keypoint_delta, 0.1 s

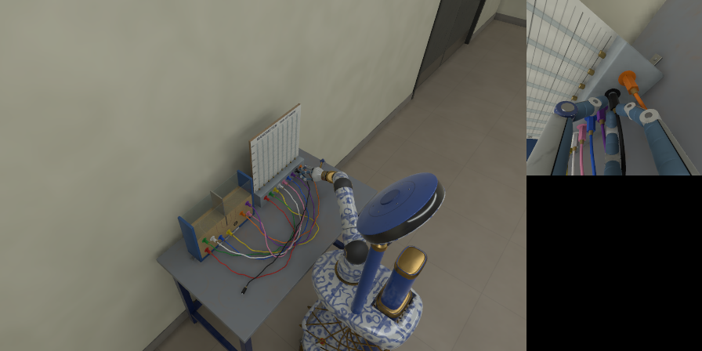R 198 1697 1638, -79 31 53, 30 95 -11, 16, tips 0 -19 146, 1 11 146, -17 5 149. Base. Camera 1768, -2 72 69, 100 3 0

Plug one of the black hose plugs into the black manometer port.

R496500502504512498495484501t500500500i485491490m520496492 B500500500
